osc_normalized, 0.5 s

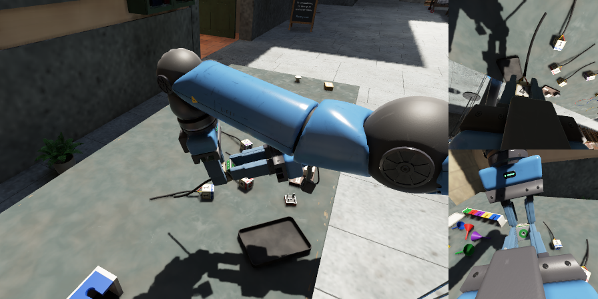R 627 -6 205, 89 35 -30, 37 -93 4, 28. L 660 7 189, -24 -15 -96, 34 -94 6, 30. Camera 508 401 550, 28 -77 -58, -94 -35 1

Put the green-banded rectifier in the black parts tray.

[-0.024, 0.033, 0.004, -0.043, -0.008, -0.061, 0.66, 0.000, 0.000, -0.001, 0.022, 0.004, 0.025, 0.66]
